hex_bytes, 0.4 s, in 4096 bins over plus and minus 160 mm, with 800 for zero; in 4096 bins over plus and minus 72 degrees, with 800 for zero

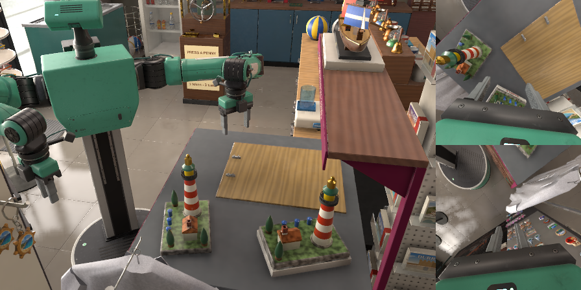R -458 617 750, 1 100 0, 80 -1 -61, 28. L 49 625 1112, 1 100 0, 85 0 53, 80. Base. Camera 954, -1 53 85, 100 2 0

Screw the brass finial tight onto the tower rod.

done
